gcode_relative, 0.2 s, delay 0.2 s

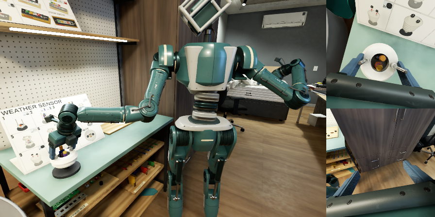R 265 -489 342, 70 48 -53, 66 -72 22, 110. L -220 666 102, 22 37 -90, 85 -52 -1, 83. Base. Camera -868 270 504, 95 -5 -31, -5 -100 1

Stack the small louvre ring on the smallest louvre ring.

T2 G91 G1 X0.0 Y0.0 Z0.0 A0.0 B0.0 C0.0 S97.6
